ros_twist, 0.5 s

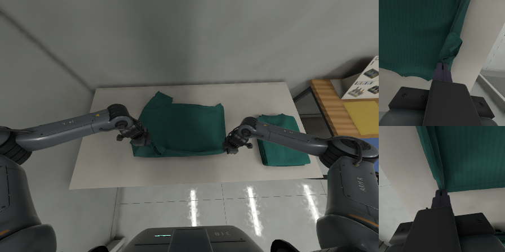R 358 -236 71, -9 5 -99, 100 -1 -9, 4. L 398 232 159, -5 -5 -100, -100 1 5, 3. Base. Camera 216 -2 866, 36 -1 -93, -3 -100 0

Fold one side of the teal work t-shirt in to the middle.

right_twist: {linear: {x: 0.053, y: -0.001, z: -0.021}, angular: {x: 0.00, y: 0.06, z: -0.02}}
right_gripper: {position: 0.003}
left_twist: {linear: {x: 0.176, y: -0.005, z: -0.068}, angular: {x: 0.00, y: 0.03, z: -0.02}}
left_gripper: {position: 0.003}
cmd_vel: {linear: {x: 0.000, y: 0.000}, angular: {z: 0.000}}
